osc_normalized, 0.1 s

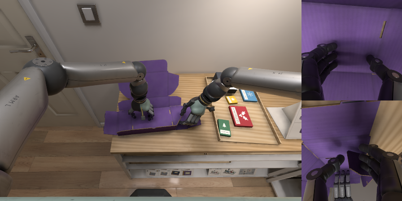R 516 -172 844, -7 45 -89, -99 -11 2, 30, tips 0 -24 145, 23 23 146, 0 23 147, -23 26 147. L 543 47 820, 0 -1 -100, -10 100 -1, 61, tips 0 40 145, 23 -38 146, 0 -39 147, -23 -38 147. Base. Head 0 53. Camera 127 -2 1506, 60 0 -80, 0 -100 0

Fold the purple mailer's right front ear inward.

[0.005, 0.082, 0.003, -0.048, 0.003, 0.002, 0.52, 0.000, 0.000, 0.000, 0.000, 0.000, 0.000, 0.000, 0.000, 0.000, 0.000, -0.009, -0.004, 0.000, 0.000, 0.000, 0.000, 0.000, 0.000, 0.01, 0.000, 0.000, 0.000, 0.000, 0.000, 0.000, 0.000, 0.000, 0.000, 0.000, 0.000, 0.000, 0.000, 0.000, 0.000, 0.000, 0.000]
